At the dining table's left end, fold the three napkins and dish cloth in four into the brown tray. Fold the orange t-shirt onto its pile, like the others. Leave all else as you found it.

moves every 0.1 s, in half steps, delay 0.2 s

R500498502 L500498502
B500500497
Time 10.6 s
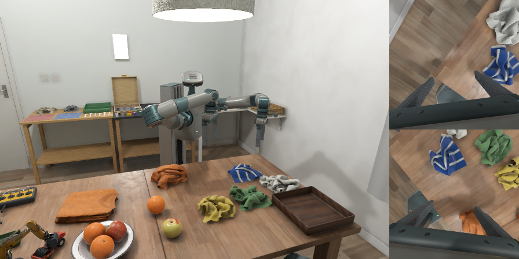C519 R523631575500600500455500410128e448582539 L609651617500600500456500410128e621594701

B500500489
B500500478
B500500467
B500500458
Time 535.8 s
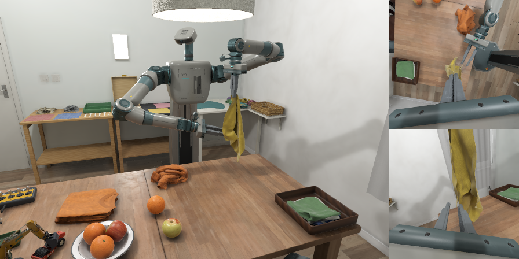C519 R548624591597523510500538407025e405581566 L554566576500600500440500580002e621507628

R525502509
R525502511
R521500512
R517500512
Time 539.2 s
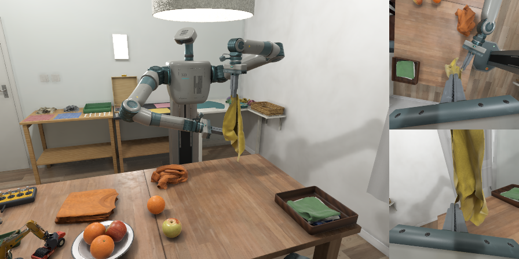C519 R553624593596525510501536407001e412578563 L555566576500600500435500576002e622506628

R454488495489490511500 L505504509500466500500
R457486493489490511500 L507504511500464500500
R457488491489492511500 L509504511500464500500
R457488491489490511500 L509504511500464500500
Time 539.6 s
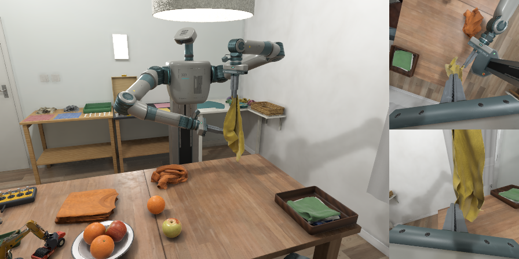C519 R546623592594530513504531405001e407567561 L555567577500600500422500563002e623506629

R457488491487488513500 L509506511500464500500e505496509
R457488487482486516500 L509508511500462500500e505494511
R456490483480484518500 L509510511500462500500e507494511
R456490479480482520500 L513512513500460500500
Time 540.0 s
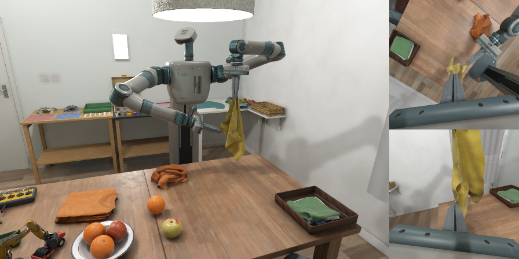C519 R537621589590539517508523403001e403554561 L557568579500600500409500541002e624505632

R458490477480482520500 L513512513500460500500
R458490477479482522500 L513514513500460500500
R462490478478482520500 L512514515500460500500
R464490478478482520500 L512516515500460500500
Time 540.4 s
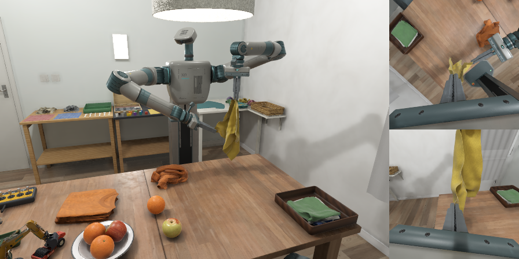C519 R530619586584550520516513402001e403537560 L559571580500600500402500521002e626504634

R468490482478482520500 L512516515500460500500
R471490487480484520500 L512516515500460500500
R477490491484488520500e535422510 L512516517500462500500
R478488496490494521500 L512516517500464500500e509500513
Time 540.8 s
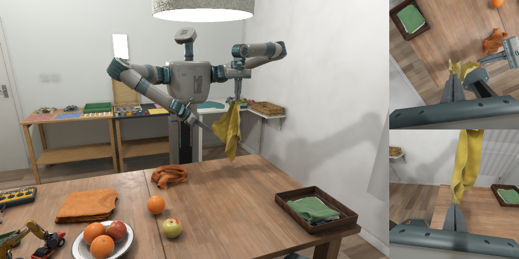C519 R524618582575562521525503403001e407521562 L561574583500600500400500497002e628505636

R480486500492498519500 L510516517500464500500e509498513
R480486502494500519500 L510516517500464500500
R481486504494500519500 L510516519500464500500
R481486504494500519500 L508518519500464500500
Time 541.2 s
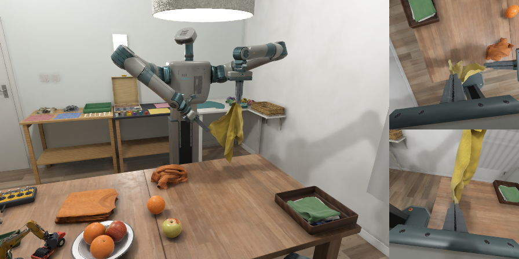C519 R520615581565573519529500404001e414507565 L564577585500600500404500471002e630504639

R481486506494500519500e540438523 L508518521500464500500
R481484508494500519500e536446522 L510518521500462500500
R483484508494500519500e530454521 L508518521500462500500
R483484508494500519500 L508518521500464500500
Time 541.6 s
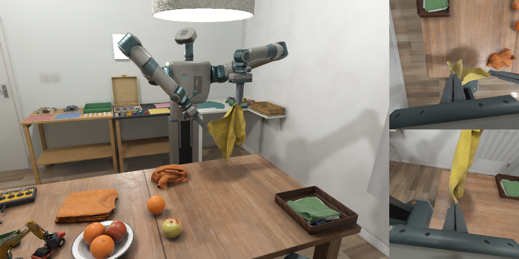C519 R517613581557580517528500404001e422495569 L565580588500600500411500453002e632505641

R485484508494498519500 L508520521500464500500
R485484508494498519500e528464519 L508520521500464500500
R487484509494500517500 L506520521500464500500
R489482509494500517500 L506520521500464500500
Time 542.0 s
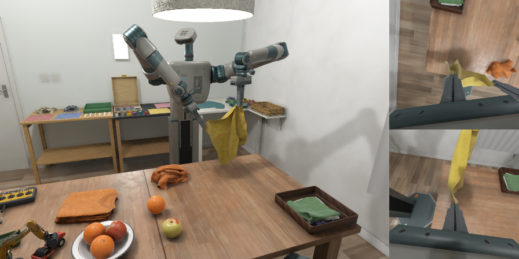C519 R514611582547587514529500404001e428486574 L567584592500600500424500435002e634506644

R489482511494500519500e532470522 L506520521500464500500
R489482509494500521500e530474519 L505518523500462500500
R489482509494500521500e530476519 L505520523500462500500
R489482509494500521500e530478518 L505520523500462500500
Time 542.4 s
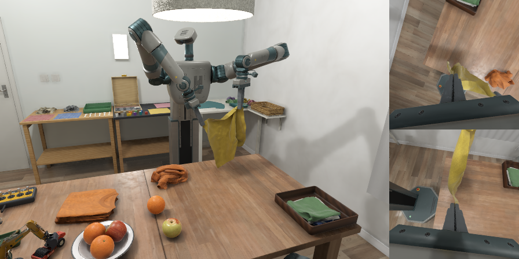C519 R513608584536593511529500404001e434479578 L569588595500600500443500418002e635507646

R491482509494500521500e530480518 L503522523500462500500
R491480509492500521500e528484515 L503520523500462500500
R491480509494498521500 L503522523500462500500
R489480509494500521500 L503520525500462500500e505500509
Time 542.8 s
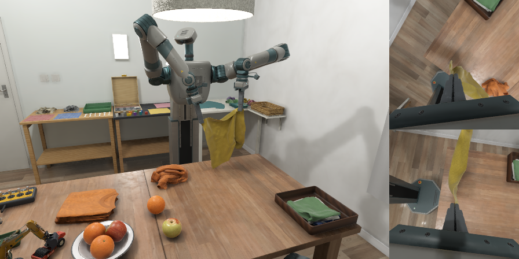C519 R511605585523597507528500404001e439475582 L570592599500600500464500407002e637508648

R491480509494500521500e531490512 L503522525500462500500
R491478509492500521500e531492512 L503522525500462500500
R493478511492498521500e529496509 L501522524500462500500
R493478509494500521500e529496509 L502520522500466500500
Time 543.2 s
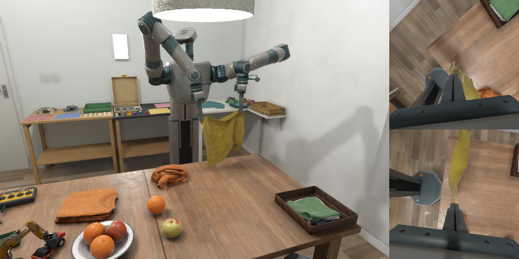C519 R510601586510599503528500404001e445472585 L571597603500600500486500401002e638508650

Re522500504 L500514516500476500500
R496492504497500508500
hold
hold
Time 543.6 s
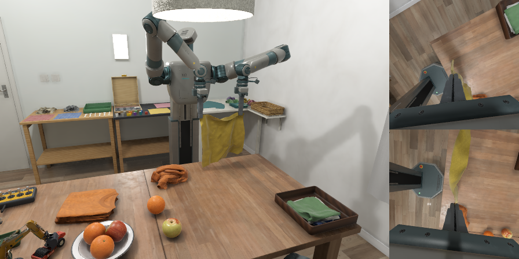C519 R509598587500600500528500404001e449471587 L572600606499600500502500400002e639509651

hold
hold
hold
L496498502
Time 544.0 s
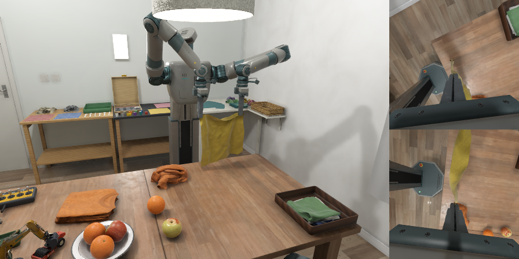C519 R509598587500600500529500404001e449470587 L572600606499600501503501400002e639509651

R496500502 L494498501
hold
hold
hold
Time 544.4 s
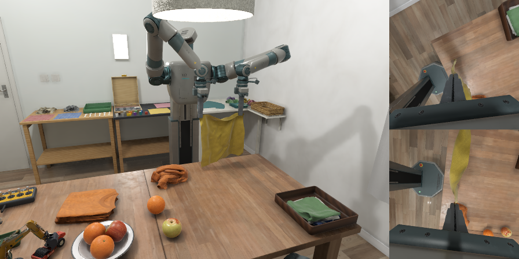C519 R509598587500600500529500404001e449470587 L571600606499600501503501400002e639509651

R498498502
hold
hold
hold
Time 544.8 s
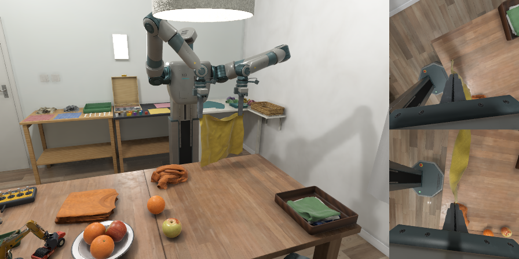C519 R509599587500600500529500404001e449470587 L571600606499600501503501400002e639509651

hold
hold
hold
hold
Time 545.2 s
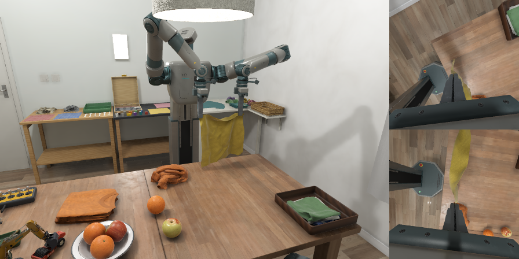C519 R509599587500600500529500404001e449470587 L571600606499600501503501400002e639509651

hold
hold
hold
hold
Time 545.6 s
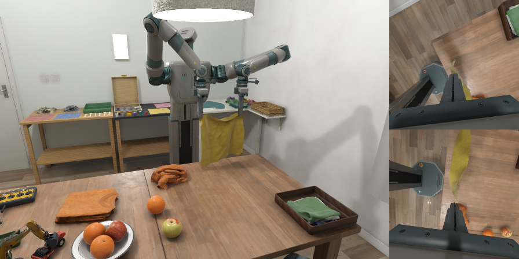C519 R509599587500600500529500404001e449470587 L571600606499600501503501400002e639509651

hold
hold
hold
hold
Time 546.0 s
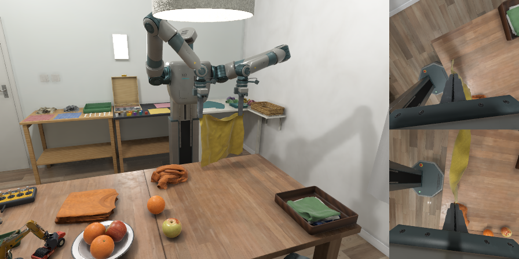C519 R509599587500600500529500404001e449470587 L571600606499600501503501400002e639509651

R486498517504500500500e478518479 L496508520502500500500
R474498533508500501500e461528467 L494518540506502501500
R467500545510500501500e452536460 L492524551510502501500
R465502546512500503500e456538461 L490524555510504503500
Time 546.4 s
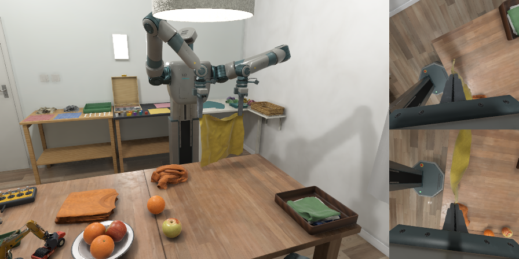C519 R507598590499600503529503404001e446472585 L571602610499600502502502400002e640510651

R467502547512500503500e467532470 L490524555512504503500
R471502547512498503500 L490522555512504503500
R475502547512498503500 L488520553512504503500
R476504550512500503500 L486518553512504503500
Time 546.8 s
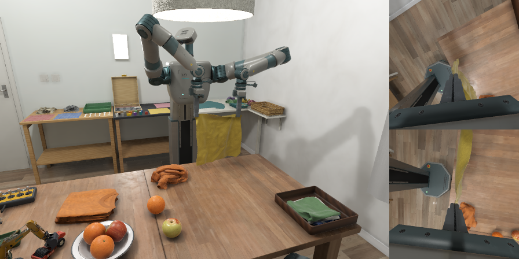C519 R502599597498600509529509405001e440477580 L570606618498600508500508400002e641512653

R478504554514500504500 L484514555514502504500
R477504558515500506500e501516488 L481512558515500506500
R479506560517500506500e504520484 L479510560517500506500
R479508560519500506500e504524482 L479508558517500506500
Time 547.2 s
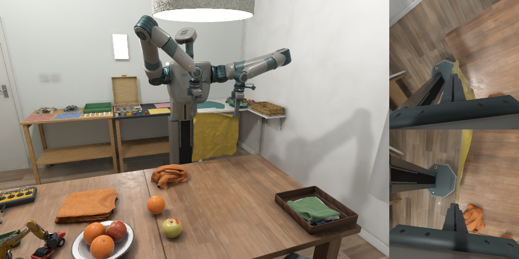C519 R499600607495599516528517406001e439479579 L568609627495599516498516401002e642515653

R482512552519500506500 L482508550519500506500
R485514541518500504500 L486512539518500504500
R491522523514500504500 L489520523514500504500
R495530511 L495528511
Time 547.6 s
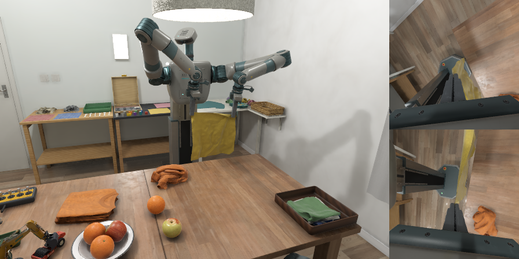C519 R496602616492596527528528408001e440483576 L565611636492596527497526404002e643518652

R496540504506500501500 L497538506506500501500
R498546502 L500546504
R498550502502500500500e528534481 L498552502502500500500
R498552502 L498552500
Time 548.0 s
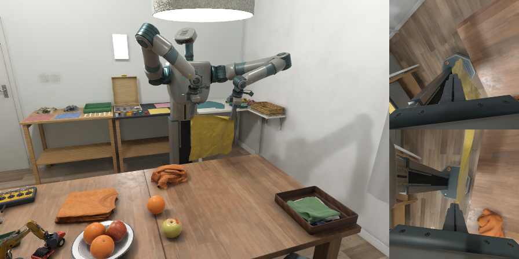C519 R496610617491594532527533410001e442489572 L564618638491595531497531405002e642522649

R498546502502500500500 L498546500502500502500
R498538500e508544479 L500536500
R501526494498500500500e498538480 L501524494498500500500e497510490
R502518484494500497500e494528485 L502516486492500497500
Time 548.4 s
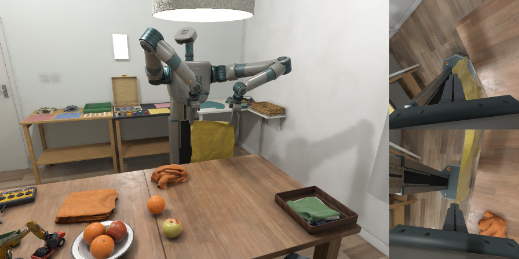C519 R496617617491594533527534410001e446495569 L565626637490594532497532405002e642528646

R507512473490500497500e489524487 L505510474491500495500
R510510461488500497500e480530484 L508508467489500495500
R514508451488500497500 L513506457488500497500
R514508445488500497500 L514506449488500497500
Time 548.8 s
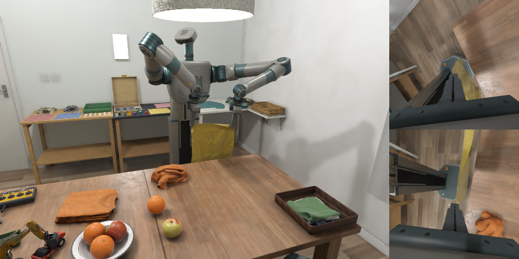C519 R497620611492596527528529408001e445499566 L566629633492596527497527404002e642528645

R516508443489500495500e485520490 L516506447488500497500
R516510443488500497500e482530484 L516508449489500495500
R516512443486500496500e487528487 L514510451489500495500
R514514445486500496500e495520491 L514514451486500496500
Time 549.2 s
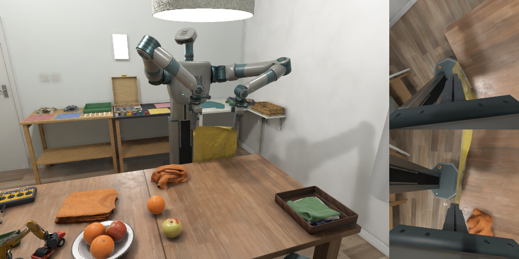C519 R500622601494598521528522407001e442503564 L569630623494598520498520402002e641528644

R516518445487500494500 L514516451486500496500
R516520445487500494500e495528489 L516518451486500496500
R516524443487500494500e492538485 L514520449487500494500
R517526442486500496500e496538485 L514522449487500494500
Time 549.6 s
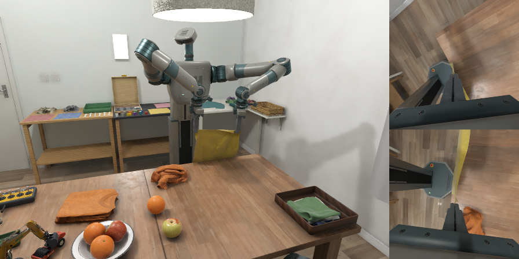C519 R503625592496599514529515405001e441507563 L571633615496599514498514401002e641529643

R517528440486500496500 L514524447487500494500e499524490
R517528440485500494500e499538488 L516524447486500496500e502540498
R517530442485500494500e492548485 L518526448484500496500e502540496
R517532442487500494500e492552485 L516528447486500496500
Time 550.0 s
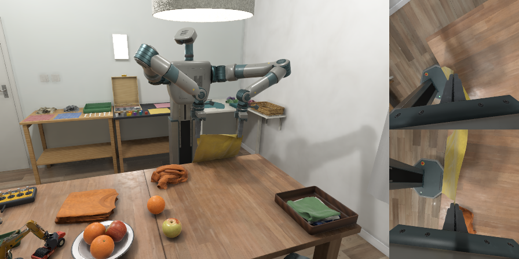C519 R507631580499600506529506404001e440513561 L574638605499600505498505400002e640533641

R517534442490500497500e501546488 L516528445490500497500
R517536440e509538491 L514530445
R517538440 L516534443
R519540440 L516538443
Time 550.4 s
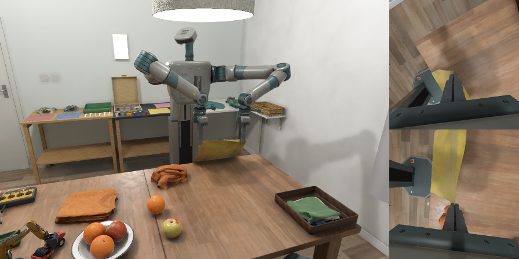C519 R509636571500600501529501404001e440521558 L577643596500600500498500400002e639537639

R517544440 L516542443
R517546440 L516542443
R517546440 L516542443
R517546442e521546496 L516542445
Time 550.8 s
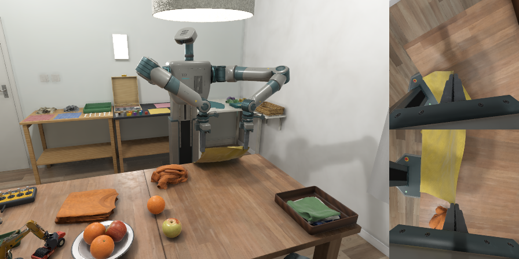C519 R513644560500600501529501404001e442528557 L580650586500600501498501400002e637542635

R516546445e525546497 L516540449e479528469
R516544449e522544498 L514538451e477526471
R513542453 L513536455e477526473
R513542455 L513536459e479526475
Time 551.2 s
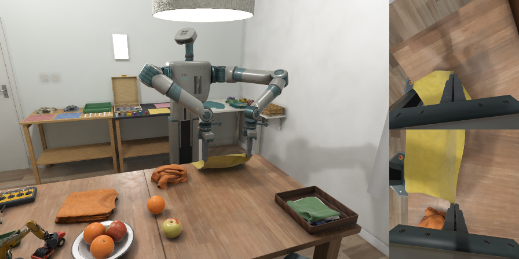C519 R516652550500600501529501404001e446536556 L583658576500600500498500400002e633547630

R513542457 L512534461
R513544459 L510534463
R511538459 L510530463
R510540461 L510532467
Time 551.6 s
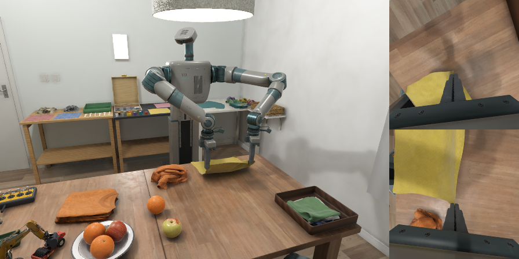C519 R519661541500600501529501404001e449544556 L586665568500600500498500400002e629552626

R510538465 L510530469
R510536467 L510528469
R508534469 L507524471
R507530471 L507520473
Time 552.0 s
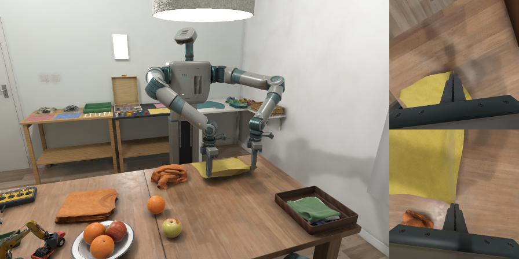C519 R521668534500600501529501404001e453552557 L588671562500600500498500400002e626556623

R507528473 L507518475
R507524475 L506516479
R505522476 L504512478
R504520478e527528509 L504510480
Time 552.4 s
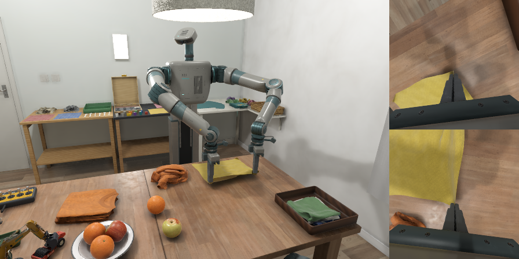C519 R522673530500600501529501404001e456559558 L589674558500600500498500400002e623560621

R504518482 L504510482
R504514484 L504508486
R501508490 L503504490
hold
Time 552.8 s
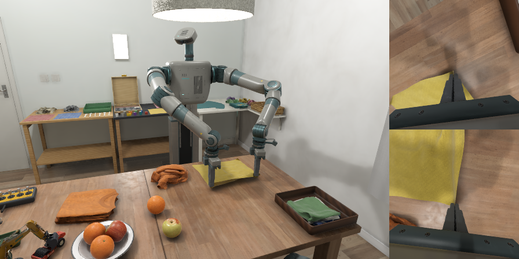C519 R523677526500600500529500404001e459562559 L590677554500600500498500400002e621563619

hold
L498496502
R498498502
hold
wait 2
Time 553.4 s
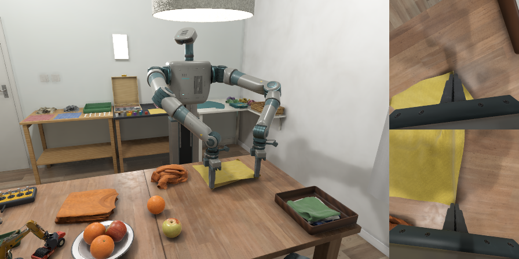C519 R523677525500600500529500404001e460563560 L590677554500600500498500400002e621563619

R497490510 L497492508
R494482517 L494486513e502488500
R491476523 L494480519
R489474525 L492478521
R489472527 L491480523
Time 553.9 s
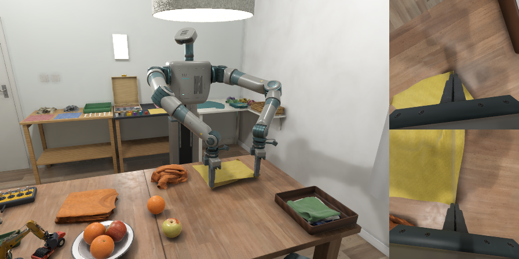C519 R523675527500600500529500404001e458560559 L590675555500600500498500400002e622561620

R489472529 L491478523
R489470529e481484494 L494476521
R489470527496500500500e475492493 L492474521496500500500
R489468527 L491472523
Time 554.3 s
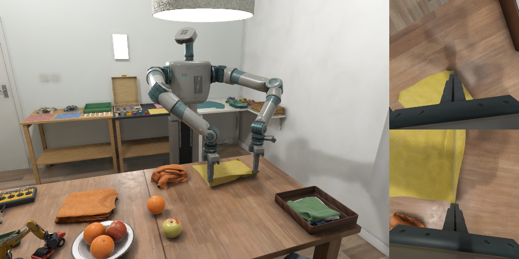C519 R521670532500600500529500404001e454555558 L589671559501600499498499400002e624558621

R489466529494500497500 L491470523494500499500
R489462529494500497500 L491468523494500499500
R488464531494500497500 L491468523494500499500
R488464531494500499500 L491468525494500497500
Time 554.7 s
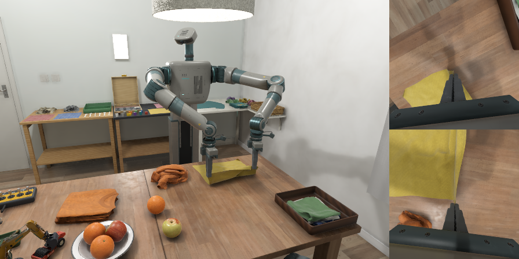C519 R520664537501600496529496404001e449551556 L587666563501600496498496400002e628554625

R488466533494500499500 L491468525494500497500e511478511
R488466535 L491470529e511478511
R486466537494500497500 L489470529494500499500e513478513
R485468541494500497500 L488472533494500499500
